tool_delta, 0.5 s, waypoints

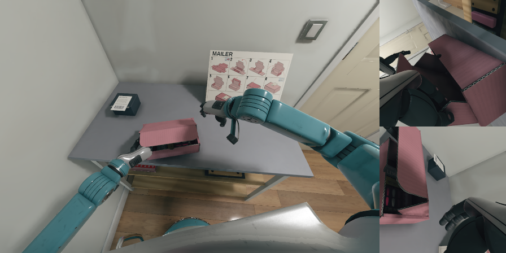R 93 408 362, 15 93 33, -78 -9 61, 64, tips 15 7 125, 21 86 126, 4 86 125. L -190 464 306, -20 24 95, -98 1 -21, 0, tips 16 -40 123, 21 -52 124, 4 -54 125. Base. Camera 581, 0 78 62, 100 0 0

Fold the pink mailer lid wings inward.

R501522483514532524501t500500500i500500500m500500500 L500500500500500500500t505488495i499510495m500501500
